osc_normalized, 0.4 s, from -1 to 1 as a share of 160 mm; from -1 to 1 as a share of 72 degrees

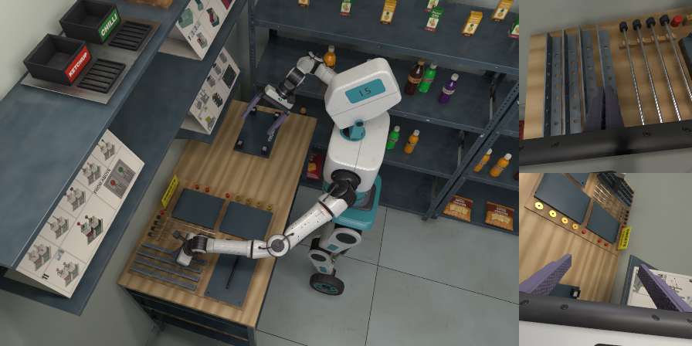R 465 5 356, 48 50 -72, 79 12 61, 128. L 669 551 31, 57 0 -82, -1 -100 0, 3. Base. Camera 97 1101 1727, 17 -52 -83, -95 -30 -1

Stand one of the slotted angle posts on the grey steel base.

[0.009, 0.041, 0.002, 0.079, 0.053, -0.096, -0.37, -0.003, -0.026, 0.254, -0.019, 0.002, 0.007, 1.00, 0.000, 0.000, 0.000]
